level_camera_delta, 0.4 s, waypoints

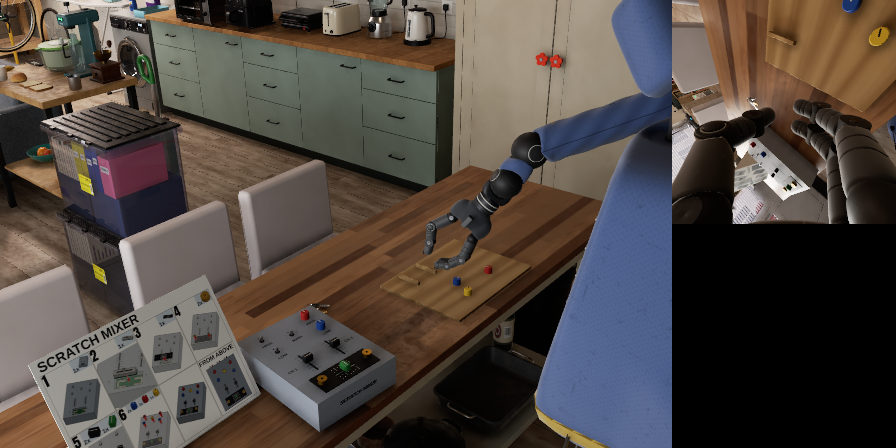R 217 928 1651, -62 78 8, 67 58 -47, 22, tips 0 -23 176, 15 22 178, -15 21 178. Base. Camera 1087, -2 45 89, 100 5 0

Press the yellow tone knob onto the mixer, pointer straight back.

R581558538491509446499i500500500m500500499 B500500500
